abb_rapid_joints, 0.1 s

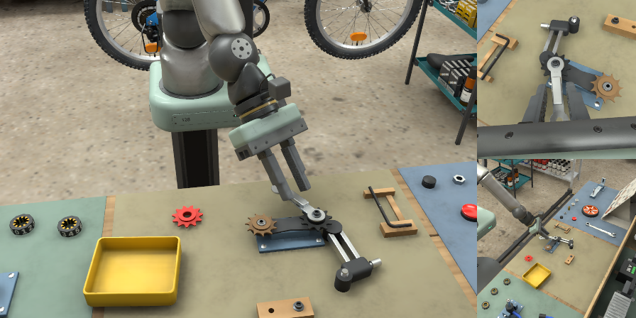R joints 13 19 24 120 -104 -8 -96, 590 135 935, 59 34 -73, 49 -87 0, 26. Torso joints 440. Base. Camera 1128 -21 1426, -78 10 -62, 13 99 -1
MoveAbsJ [13.1,19.4,24.4,120.1,-103.7,-7.7,-95.8], vmax, fine, tool0;
g_MoveTo 25.6;
Set_torso [439.8];
Set_base [0.0,0.0,0.0];

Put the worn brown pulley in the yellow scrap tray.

MoveAbsJ [11.9,18.3,22.7,119.9,-105.8,-8.6,-93.4], vmax, fine, tool0;
Set_base [0.0,0.2,0.0];
